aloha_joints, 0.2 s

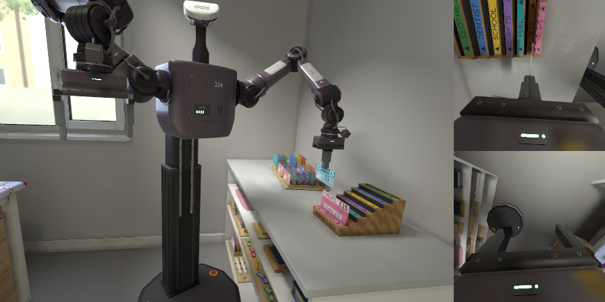R joints 18 135 -8 130 -68 41 127, 318 -383 1135, 0 0 -100, 0 -100 0, 110. L joints -16 129 -10 118 -47 20 100, 374 420 981, -1 0 -100, -48 -88 0, 0. Torso joints 760. Base. Camera 856 -438 1198, -79 58 -19, 58 81 4
[-0.273, 2.258, -0.178, 2.063, -0.827, 0.357, 1.740, 0.00, 0.307, 2.364, -0.147, 2.267, -1.191, 0.707, 2.220, 1.00, 0.760, 0.000, 0.000, 0.000]

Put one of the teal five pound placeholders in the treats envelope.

[-0.466, 2.308, 0.050, 1.997, -0.829, 0.378, 1.867, 0.00, 0.308, 2.364, -0.149, 2.268, -1.191, 0.707, 2.219, 1.00, 0.760, 0.000, 0.000, 0.000]
